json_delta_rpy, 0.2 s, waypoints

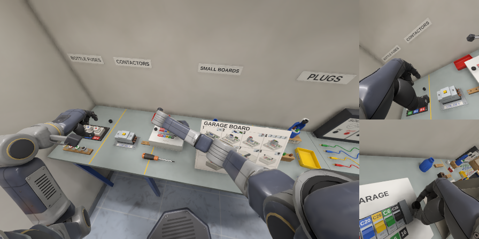R 562 -90 96, 1 -3 -100, 32 -95 3, 7, tips 13 32 124, 15 64 124, 6 45 63, -10 43 56, -22 42 51. L 467 285 346, 38 -6 -92, -91 14 -39, 32, tips 15 -15 125, 15 -78 126, 7 -44 74, -10 -40 66, -22 -39 59. Base. Camera 112 -10 725, 66 -10 -74, -15 -99 0

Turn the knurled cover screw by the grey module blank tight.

{"right": {"position": {"x": -1.9, "y": -0.5, "z": 0.2}, "rotation": {"roll": 0.0, "pitch": 0.1, "yaw": 9.5}, "thumb": {"thumb_x": -1.0, "thumb_y": -0.7, "thumb_z": -0.2}, "index": {"index_x": 0.3, "index_y": 0.6, "index_z": -0.2}, "middle": {"middle_x": 0.0, "middle_y": 0.1, "middle_z": 0.0}, "ring": {"ring_x": -0.2, "ring_y": 0.2, "ring_z": -0.1}, "little": {"little_x": 0.7, "little_y": -0.8, "little_z": 0.5}}, "left": {"position": {"x": 0.2, "y": -0.1, "z": -0.1}, "rotation": {"roll": 0.1, "pitch": 0.0, "yaw": 0.0}, "thumb": {"thumb_x": -0.1, "thumb_y": -0.2, "thumb_z": 0.0}, "index": {"index_x": -0.1, "index_y": -0.2, "index_z": 0.0}, "middle": {"middle_x": 0.0, "middle_y": 0.0, "middle_z": 0.1}, "ring": {"ring_x": 0.0, "ring_y": 0.0, "ring_z": 0.1}, "little": {"little_x": 0.8, "little_y": -0.1, "little_z": 0.2}}, "base": {"forward": -0.1, "left": -0.2, "turn_left": 0.0}}
